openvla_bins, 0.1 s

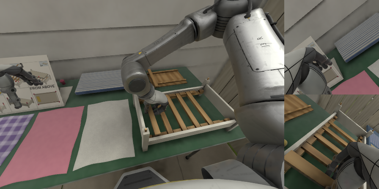R 55 75 488, -12 71 70, 97 -8 24, 20, tips 13 15 136, 24 52 131, 5 52 130, -11 51 126. L -435 -8 389, 0 69 72, 21 70 -68, 104, tips 9 10 133, 25 -112 135, 6 -113 135, -11 -113 131. Base. Head -12 46. Camera 508, 0 -69 -72

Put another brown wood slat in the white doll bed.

128 129 130 128 128 128 14 128 128 128 128 128 128 128 128 128 128 128 128 128 128 128 128 128 128 255 128 128 128 128 128 128 128 128 128 128 128 128 128 128 128 128 128
